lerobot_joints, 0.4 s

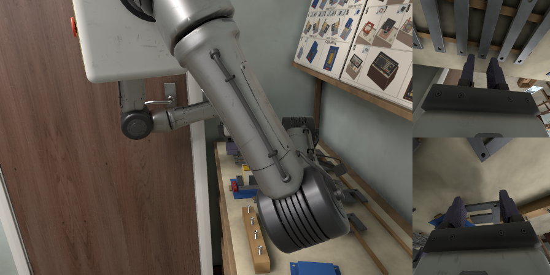R joints 19 27 -58 108 30 -96 98, 347 -114 63, 0 -3 -100, -63 -78 3, 63. L joints -7 14 -3 108 14 -99 -10, 350 291 43, 0 1 -100, -31 -95 -1, 26. Torso joints 500. Base. Camera -71 -700 489, 29 89 -34, 94 -33 -5
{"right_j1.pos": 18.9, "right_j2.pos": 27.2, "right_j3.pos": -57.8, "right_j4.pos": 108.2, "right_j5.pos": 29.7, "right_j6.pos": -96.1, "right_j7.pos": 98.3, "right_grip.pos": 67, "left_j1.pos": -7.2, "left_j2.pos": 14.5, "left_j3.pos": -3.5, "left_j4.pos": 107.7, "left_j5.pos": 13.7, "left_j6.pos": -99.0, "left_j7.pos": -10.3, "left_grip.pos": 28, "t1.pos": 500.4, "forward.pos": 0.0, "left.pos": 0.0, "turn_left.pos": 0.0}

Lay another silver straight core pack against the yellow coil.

{"right_j1.pos": 23.6, "right_j2.pos": 20.1, "right_j3.pos": -65.9, "right_j4.pos": 102.6, "right_j5.pos": 29.5, "right_j6.pos": -93.7, "right_j7.pos": 85.7, "right_grip.pos": 57, "left_j1.pos": -7.3, "left_j2.pos": 14.5, "left_j3.pos": -3.4, "left_j4.pos": 107.5, "left_j5.pos": 13.8, "left_j6.pos": -98.8, "left_j7.pos": -10.3, "left_grip.pos": 28, "t1.pos": 501.3, "forward.pos": 0.0, "left.pos": 0.0, "turn_left.pos": 0.0}
